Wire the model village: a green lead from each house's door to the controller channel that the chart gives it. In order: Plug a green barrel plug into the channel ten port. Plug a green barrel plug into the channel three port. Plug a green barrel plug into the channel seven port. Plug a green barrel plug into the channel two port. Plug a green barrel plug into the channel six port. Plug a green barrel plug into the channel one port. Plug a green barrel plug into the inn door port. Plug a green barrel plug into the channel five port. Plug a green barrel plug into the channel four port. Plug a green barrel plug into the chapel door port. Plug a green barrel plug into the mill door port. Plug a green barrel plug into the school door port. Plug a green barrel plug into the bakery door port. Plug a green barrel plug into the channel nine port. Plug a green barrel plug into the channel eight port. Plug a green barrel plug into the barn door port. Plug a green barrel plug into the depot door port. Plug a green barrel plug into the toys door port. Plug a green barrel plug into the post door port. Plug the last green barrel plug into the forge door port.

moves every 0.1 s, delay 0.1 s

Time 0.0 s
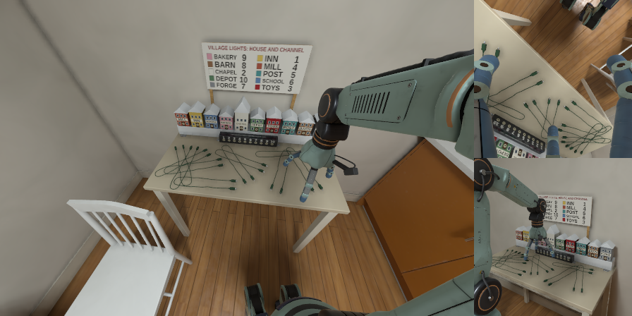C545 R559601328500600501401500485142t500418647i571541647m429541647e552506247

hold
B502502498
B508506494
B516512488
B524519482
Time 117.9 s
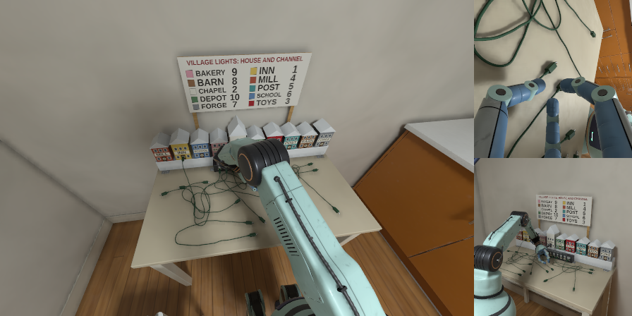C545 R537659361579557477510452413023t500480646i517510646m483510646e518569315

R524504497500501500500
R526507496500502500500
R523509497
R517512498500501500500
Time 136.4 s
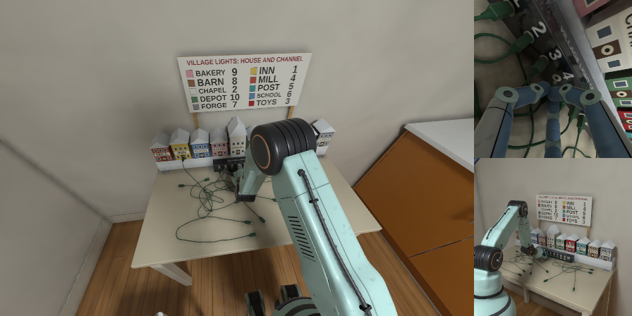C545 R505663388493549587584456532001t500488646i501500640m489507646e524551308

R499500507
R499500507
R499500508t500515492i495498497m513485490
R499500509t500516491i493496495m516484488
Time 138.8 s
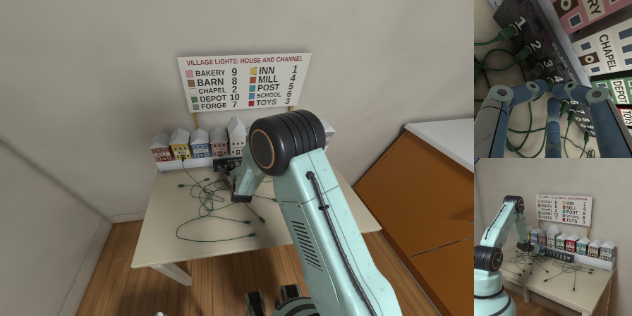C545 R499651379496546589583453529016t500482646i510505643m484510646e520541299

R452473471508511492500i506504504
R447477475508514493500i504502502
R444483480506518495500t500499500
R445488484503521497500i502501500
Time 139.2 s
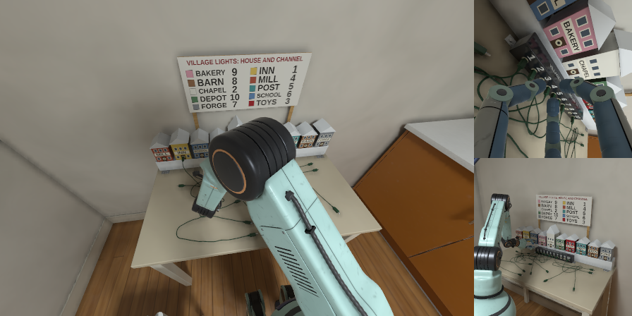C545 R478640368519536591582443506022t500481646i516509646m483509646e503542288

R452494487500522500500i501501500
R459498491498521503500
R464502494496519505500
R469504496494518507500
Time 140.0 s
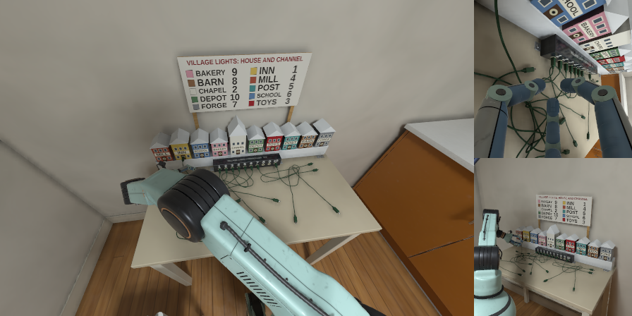C545 R450644362556554563582452469023t500480646i517510646m483510646e482568285

R495516504497505503500
R499513503
R500508501
hold
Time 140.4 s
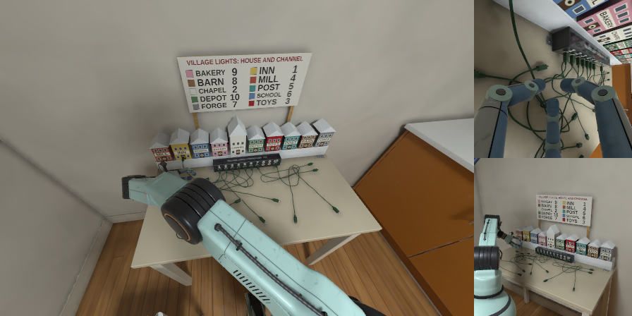C545 R449650363557557559582453467023t500480646i517510646m483510646e480575286

hold
hold
R509502512500501500500
R518505523
R521509526500502499500
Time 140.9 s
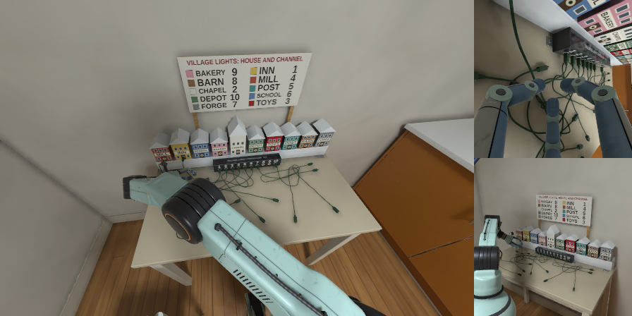C545 R452650367558557558581453466023t500480646i517510646m483510646e482576289

R518513522
R513517517500501500500
R510519513500501500500
R507521509500501500500
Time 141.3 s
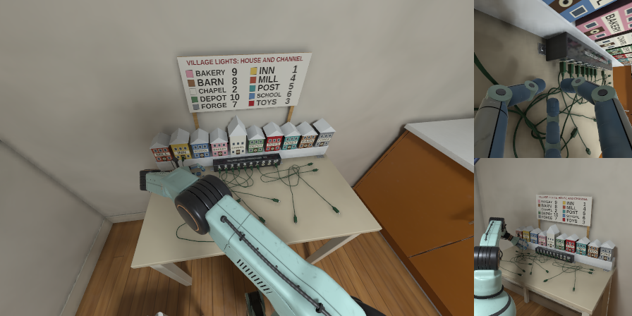C545 R459657375559557557580452464023t500480646i517510646m483510646e484583294

R504521505
R502519503
R501516501
R500512500
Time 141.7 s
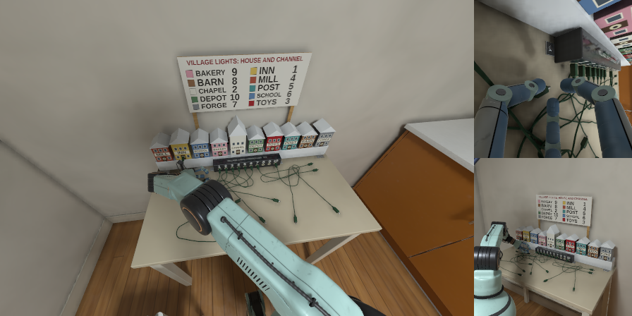C545 R460665377560557556580452464023t500480646i517510646m483510646e484590295

R500509500
R500505500
Rt500499501
hold
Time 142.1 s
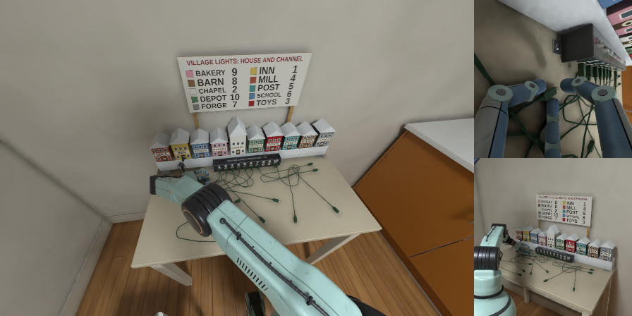C545 R460668377560557557580452464022t500482646i517510646m483510646e484591295

hold
Rt500504501i496498501m503498501
R500503500i496498500
Rt500504500i496498500m504498500
Rt500503498i494497497m506497497
Rt500510495i486492493m514491492
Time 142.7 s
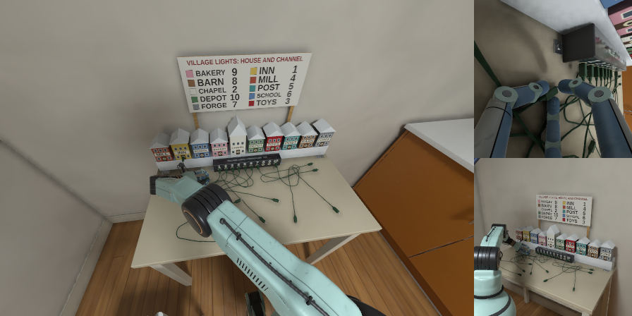C545 R460668377560557556580452464015t500486646i513508647m486509647e484592295

Rt500515492i481489488m520487487
Rt500512495i488493493m514489491
Rt500508496i497498498m509491494
Rt500506497i499499499m508492495
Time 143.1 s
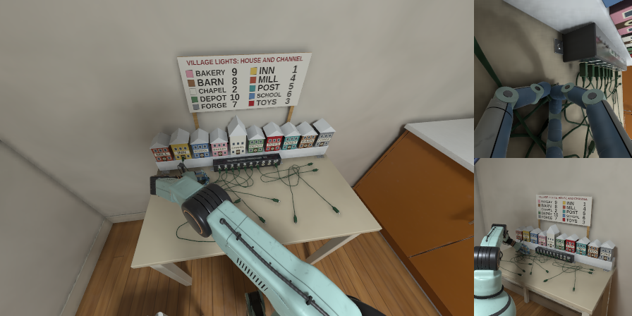C545 R460668377560557556580452464003t500489645i503502641m490509645e484592295

Rt500506498i500499500m507492496
Rt500505498i501500501m506493496
Rt500505498m505493496
R500497499i501501501m504493497
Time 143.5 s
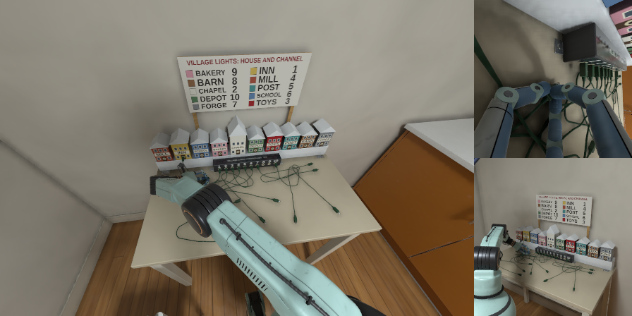C545 R460668377560557556580452464004t500488646i504502642m490510646e484592295

R499491499t500504499i502501502m503494498
R498485499t500503499i503502502m502494498
R497481499m502495498
R498483499
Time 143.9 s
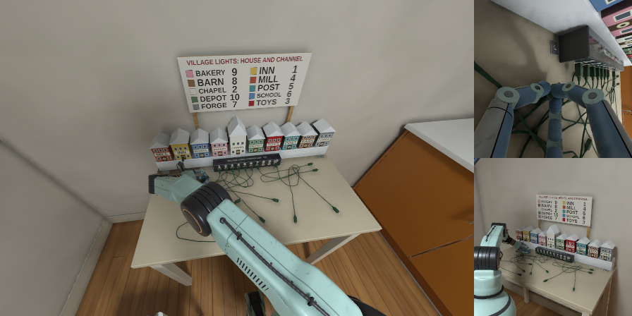C545 R460664377560557556580452464007t500488646i506504644m490510646e484587295

Rt500503499i501501501m502495499
R500498500t500502499i502501501m501495499
Rm501496499
Rt500501500i502501501
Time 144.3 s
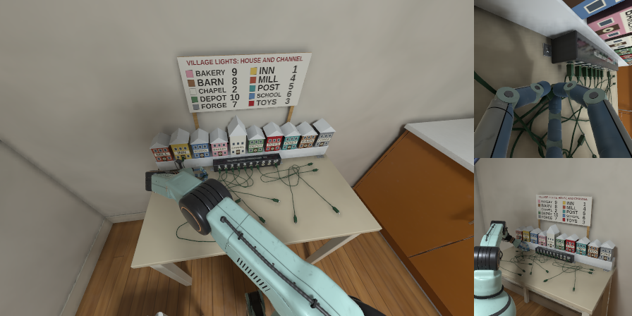C545 R459660377560557556580452464008t500487646i508505645m489510647e484586294

hold
hold
R501496500t500506497i497498498m505494497
R502489500t500510495i492495495m510492494
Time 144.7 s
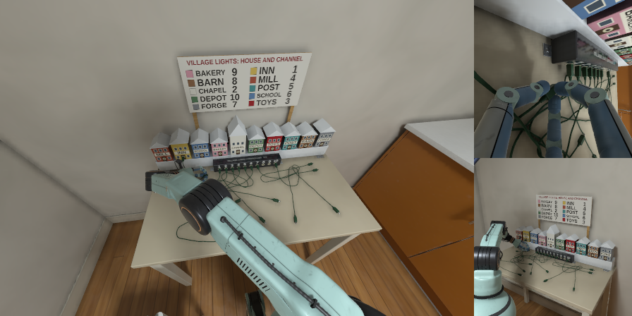C545 R459660377560557556580452464010t500486647i509505646m489509647e484585294

R505484500502498498500t500512494i489494493m513490492
R509482500503495496500
R513483500504492494500t500511494i493496496m513488491
R516484500506489493500t500513493i491495494m516486489
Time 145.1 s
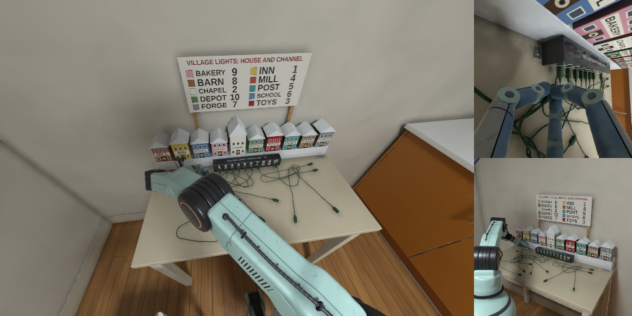C545 R462653377559553561580450467003t500489646i503502642m490510646e486575294

R518486500506486493500t500515491i489493492m519485486
R521487501505484493500
R524488501504483494500m518485487
R526489502503483496500t500515492
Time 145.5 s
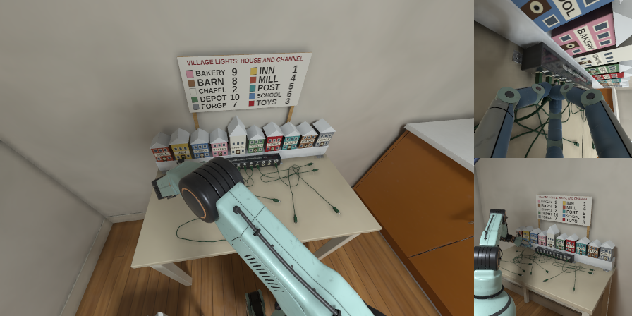C545 R470647378548541578580444480002t500489645i503501642m491510646e493559293

R529490503502482499500
R534491505500481501500
R540492507498480503500i490494493
R545493510496479506500
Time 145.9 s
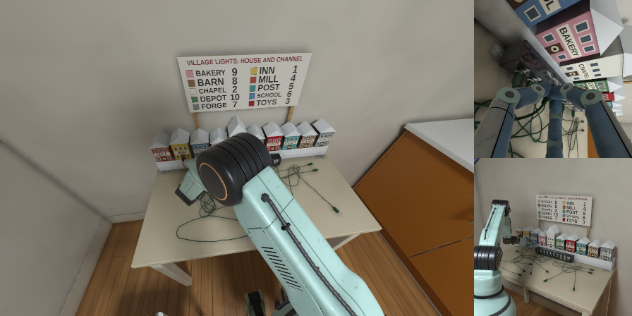C545 R483642380524539589582444502002t500489646i503501642m491510646e508544294

R545497514495481507500t500516491i488494492m520484485
R542501517494484507500
R533506520494488506500t500518489i486492489m522482482
R524509522495492504500t500520488i484491487m524481480
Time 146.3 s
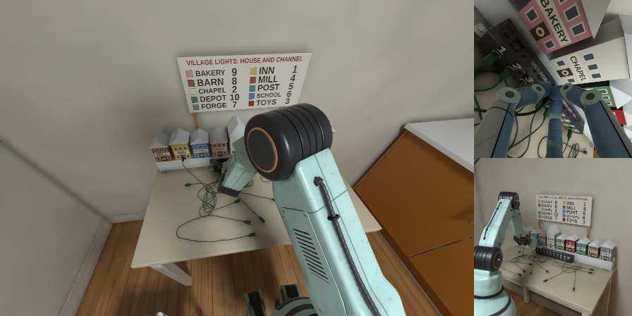C545 R501642387496546588584453528001t500490646i502501642m491510646e527536298

R514510521t500518489i486492489m522482482
R505508516t500520488i484491487m524481480
R500505509t500518489i486493489m522482482
R500502503t500515492i490495493m518485487
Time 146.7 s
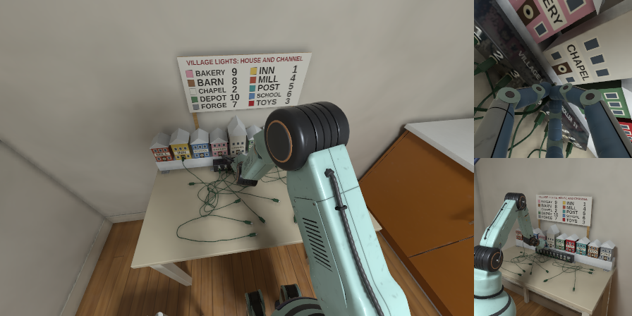C545 R505646394490549587583457534001t500490646i502501642m491510646e530539302

hold
R500500500500499500500
hold
hold
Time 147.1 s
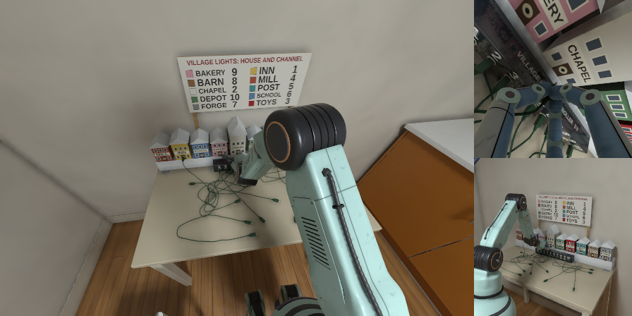C545 R505646395490549586583456535001t500489646i502501642m491510646e530539302

R500500501501500500500
R499500506503498500500
R498500512505496501500
R498500513505496501500
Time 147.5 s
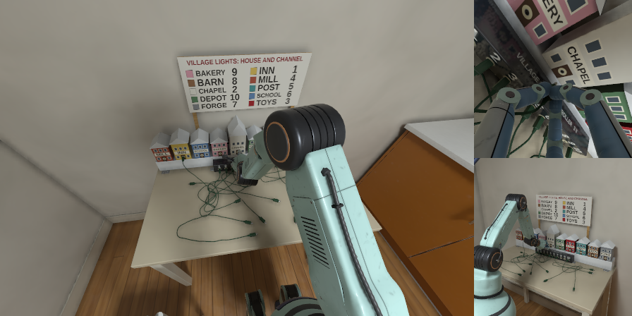C545 R505646397488546588582456535001t500489646i502501642m491510646e530541304

R499500511504497500500
R499500508
R499500508m518484486
R499500508
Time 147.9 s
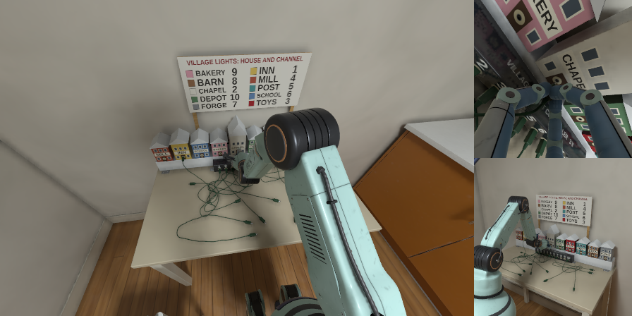C545 R504646401485542589581454536001t500489646i502501642m491510646e531544306

R499500507
R499500508t500517490i488494492m521482484
R499501510t500519488i486493489m523481481
R499501510t500521486i484492487m526480478
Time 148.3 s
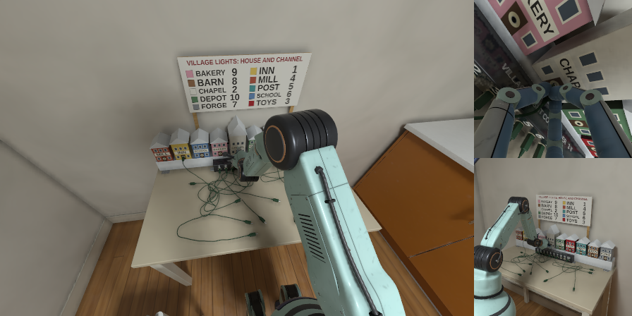C545 R504646404485543589581454536001t500490646i501501641m490509646e530545307

R499502510
Rt500521487i485492488
hold
hold
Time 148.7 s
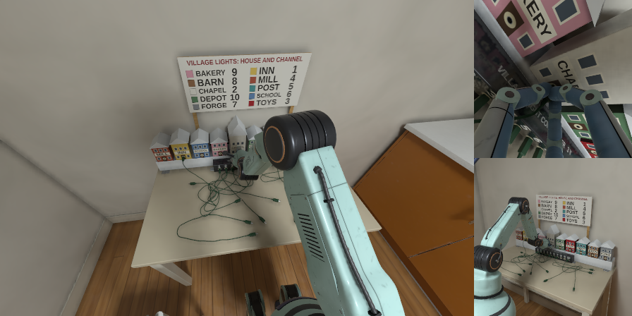C545 R504646405485543589581454536000t500490645i501501641m490509646e530545307

R500501503t500513493i491495493m517487488
R500500500t500502499i498499499m503498499
R500500499t500498500i501501500m499501500
R500500499t500497500i503502500m497502500
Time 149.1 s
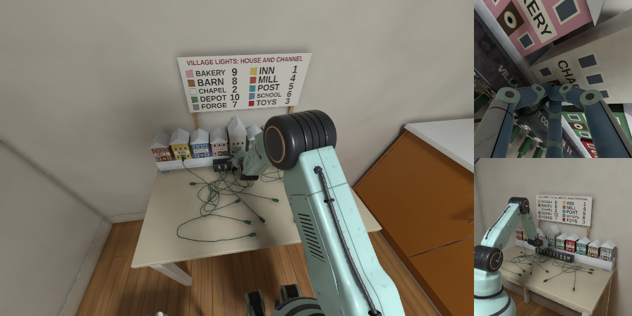C545 R504646404485543589581454536002t500489646i501501641m490510647e531545307

Rt500494500i508505502m495502500
R500499498t500493500i511506504m494501500
R500495493499499500500i511506504m495499500
R500489485499498500500t500497501i508505504
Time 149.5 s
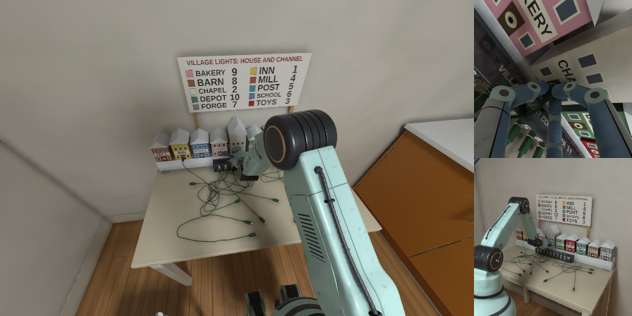C545 R504646403484543589581454536016t500482646i510506643m484512646e531543306

R497482475500493500500i505503502m499499500
R492477468501486500500i503502501
R485477467502478500500
R478481469502471501500
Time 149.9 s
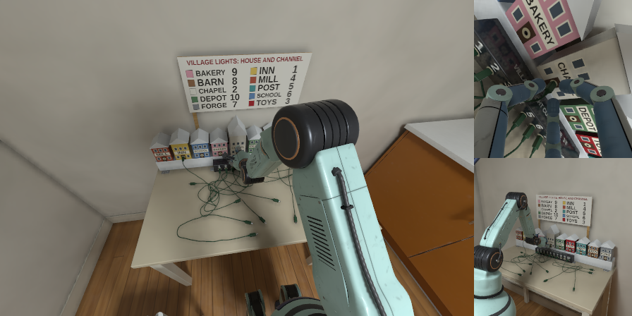C545 R501637392471542586575454548023t500480647i516510646m483510646e535533298

R474487474502467502500
R472493479501466501500
R471498483500466500500
R471501487500466498500
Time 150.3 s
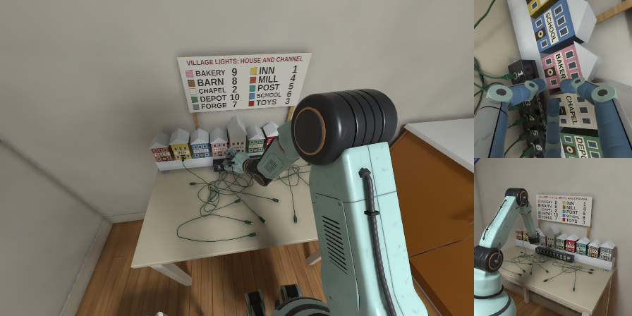C545 R488632380434540564546453576024t500480647i517510646m483510646e541532298

R471505490500466496500i501500501
R472508492500467494500
R473512493501468491500
R474516495502470489500
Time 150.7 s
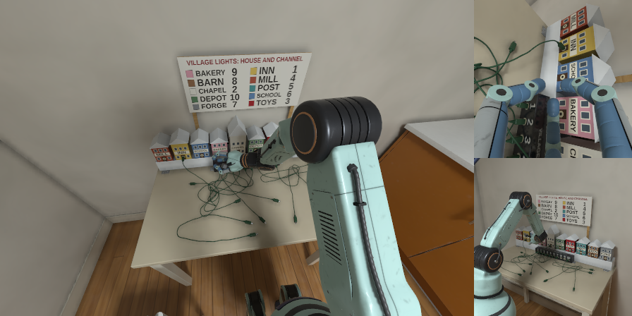C545 R475635374415545526501451587024t500480647i518510647m483510646e540540305

R477520497502476490500
R481522499501483492500
R486520499500490495500
R492516499
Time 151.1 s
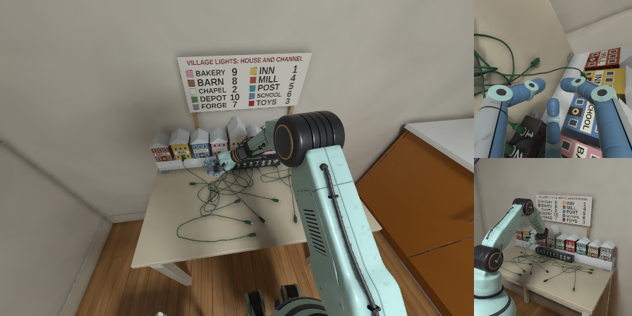C545 R466644372418557500467452581024t500480647i518510647m483510646e535550311

R496509499
hold
hold
R485498495
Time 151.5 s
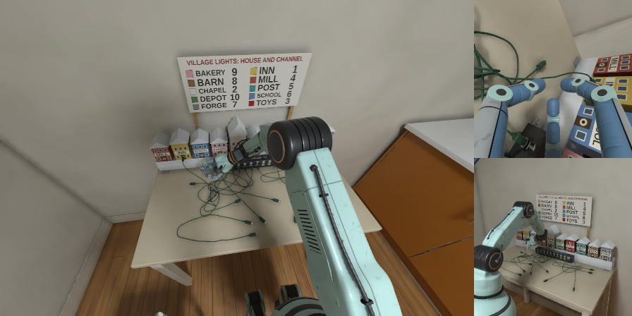C545 R464647372418557499465452581024t500480647i518510647m483510646e534551312

R468498491500501500500
R459499491
R457502493500502500500
R459507495
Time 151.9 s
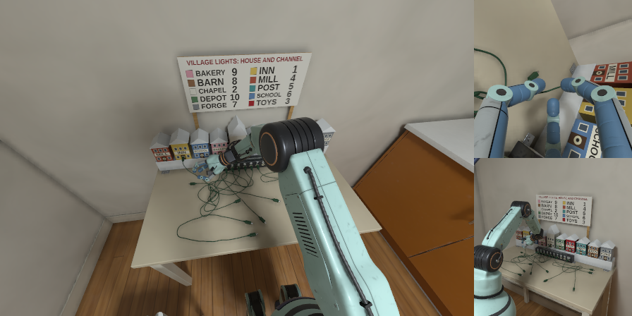C545 R451647369418557499466452581024t500480647i518510647m483510646e526552310

R464513496500502501500
R473520498
R483525499
R492527501500500500500
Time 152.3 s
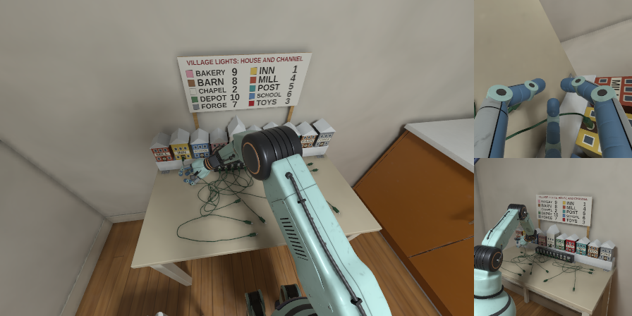C545 R437654367418557501468452582024t500480647i518510647m483510646e518560311

R498526503
R504523504
R508519504
R513513504
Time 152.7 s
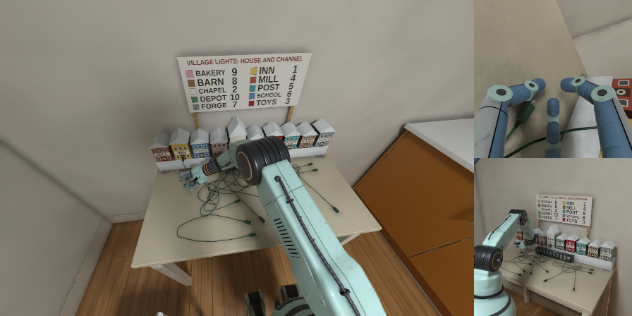C545 R436665368418557501468453582024t500480647i518510647m483510646e518568314

R517508503
R517506501m500499500
R515504501
R509503500
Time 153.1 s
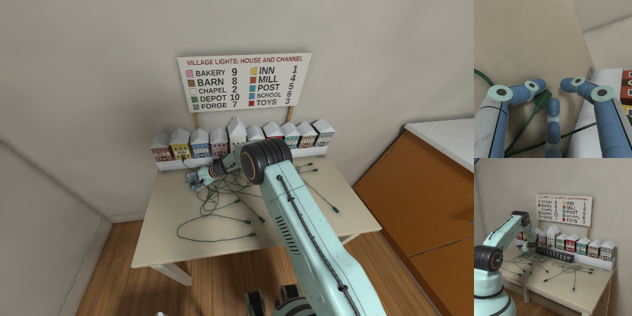C545 R443668369418557501468452582023t500482646i518510647m483510646e521568316

hold
Rt500497501
Rt500496502m499499501
Rt500502501i495497499m503497500
R501502501i495497500m504497500
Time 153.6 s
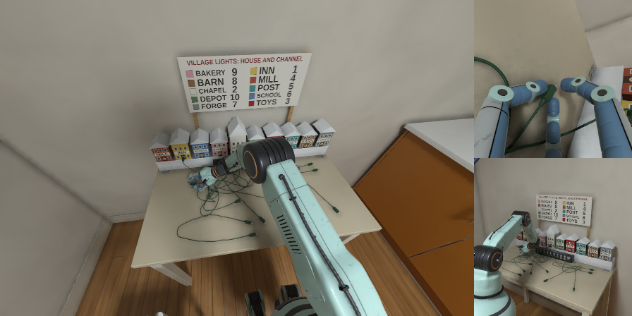C545 R444668370418557501468452582022t500483646i518510647m483510647e521568316

R502502502t500503501i495497500m505497500
Rt500502499i496498498m504497498
Rt500509496i488493493m513492493
Rt500514493i482490489m519488488
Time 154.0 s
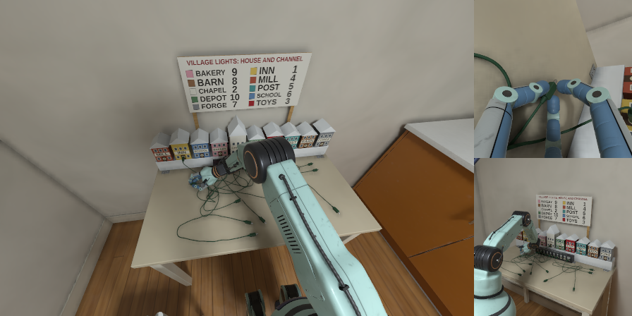C545 R445668370418557501468452582011t500486646i511506646m488508646e521568316

Rt500511495i489494494m513491492
Rt500505498i500500501m505493497
R500499500
R501494500
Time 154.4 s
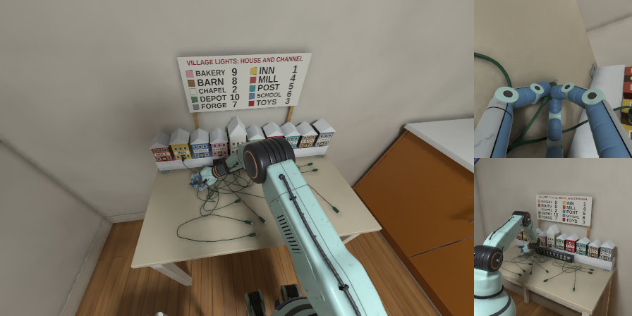C545 R445668370418557501468452582004t500487646i504502642m491509646e521568316

R501488500t500505498i501501501m504494497
R502482500t500503499i504502502m502495498
R503481500
R502488500
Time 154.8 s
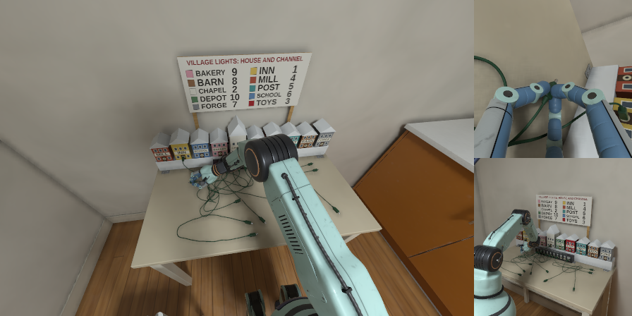C545 R446663370418557501468452582006t500487646i506503644m490509646e523563314

R501495500t500503499m502496499
Ri501501501
Rt500502499m501496499
R500499500t500503499m503496498
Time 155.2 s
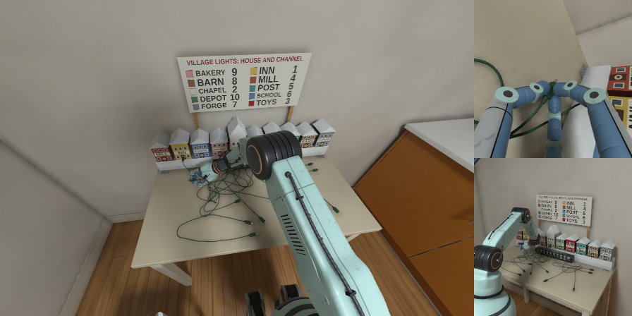C545 R446660370418557501468452582008t500487647i508505645m490509647e523562314

R499493500t500507497i495498498m507493496
R498486500501501501500t500510495i492495495m511492493
R495478499502505505500
R491472497502509510500i495497497m510490494
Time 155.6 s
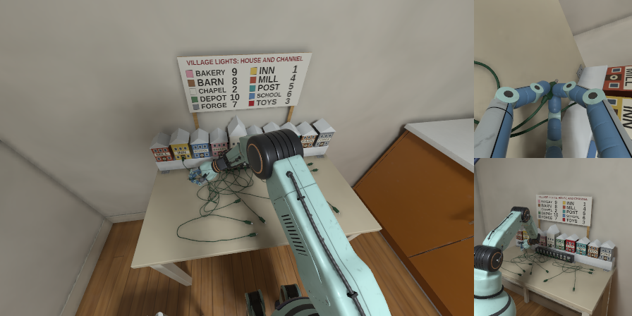C545 R445656370417556503470451582004t500488646i504502643m491509646e523558312

R487471496502514513500t500511495i494497497m512488492
R485473496502518514500t500513493i492496495m514487490
R484478496503520512500t500515492i490495493m517485488
R483481497504520509500
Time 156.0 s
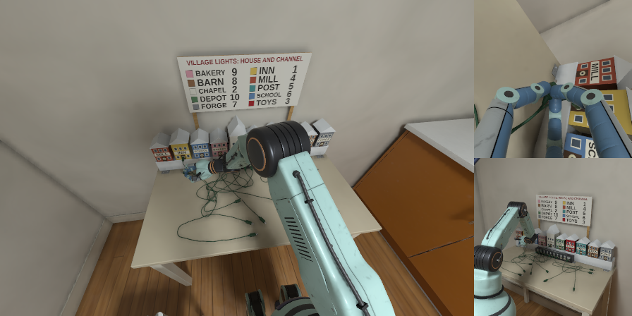C545 R439643369411539524499445584002t500488646i503502642m491509646e521549306

R482484497505521506500t500517491i489494492m519484486
R481487498505521504500t500519489i487493490m521482483
R481490498505521502500i486493490m522482482
R480492499505521501500t500519489m522481482
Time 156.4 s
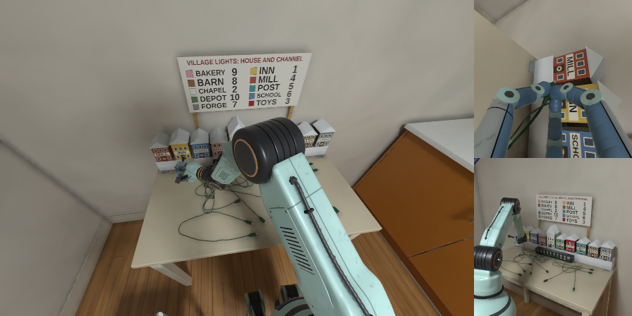C545 R432636369420529553528441575001t500489646i502501642m492509646e512545298

R479494499504521499500
R478496500503521498500
R478499500501521498500
R479501501499521498500
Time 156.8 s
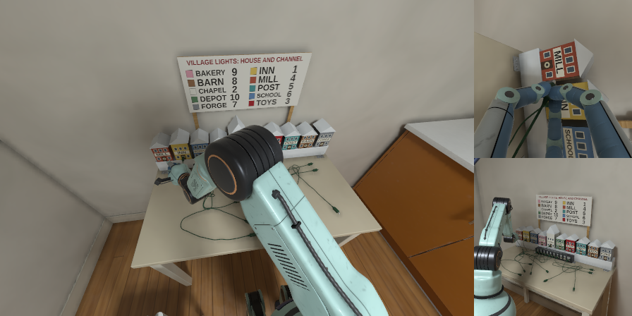C545 R424634370441527576548436560001t500489646i502501642m491509646e500547291

R479503503496522499500i488494491m522480481
R478505505494522500500
R478508506491521502500
R479510508489520504500
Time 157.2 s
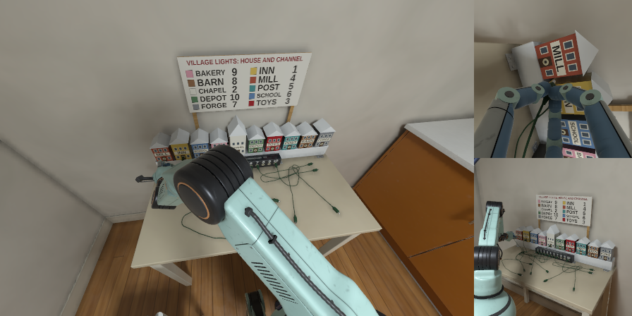C545 R416636372469534589564439546001t500489646i502501641m491508646e489556286

R481511510488518505500
R484513511489515506500
R488514512492510506500t500520488i489495492m521479480
R491513513495506506500t499514492i495499497m515482487
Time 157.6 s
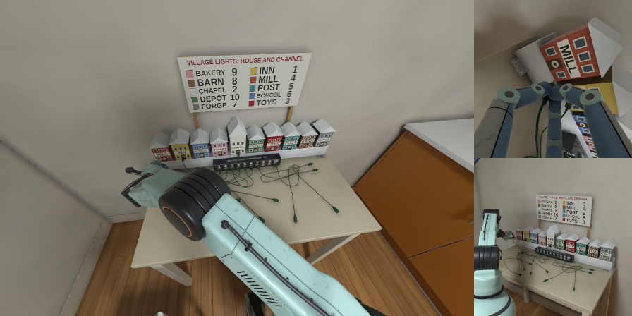C545 R409642376488547587579451537001t500489646i502501641m491508646e482569285

R494511512498503504500i496499498
R497508509501502502500m515482487
R499504505t499514492
R500501502
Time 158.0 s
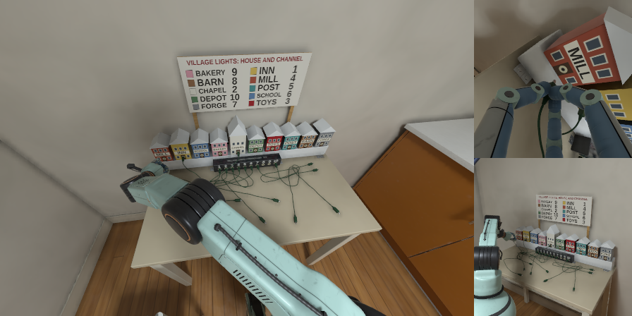C545 R407647381490549587583456534001t500488646i502501641m491508646e480577287

hold
hold
R498500506504502501500t499515492i496500499
R497500511507504502500
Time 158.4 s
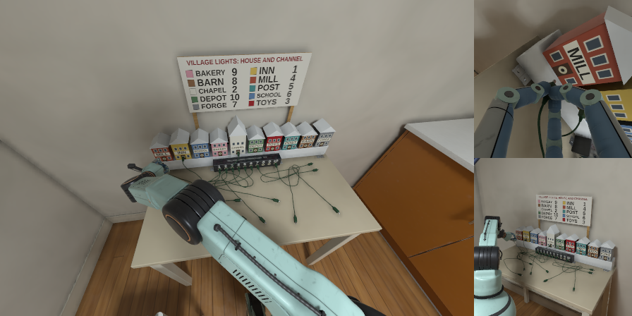C545 R407647381490548587583456534001t500488646i502501642m491508646e480579287

R497501512507503501500t499516491i495499498m516480485
R498500511504502500500t499515492i496500499m515481486
R499500509502501500500t499515492i497500499
R499500508t499515492
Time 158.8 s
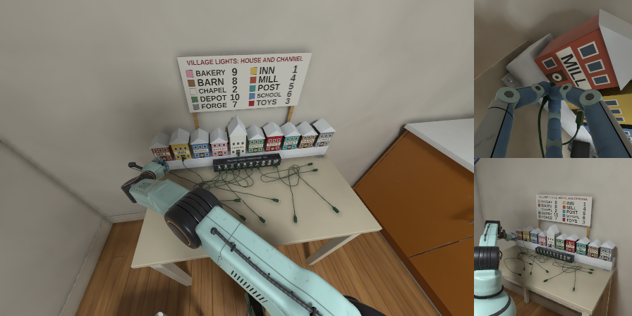C545 R406647386494541591585455526001t500488646i502501642m491508646e478587288

R499500508
R499501507
R499500508t499517490i495499497m518480484
R499501509t499519489i493497496m520479482
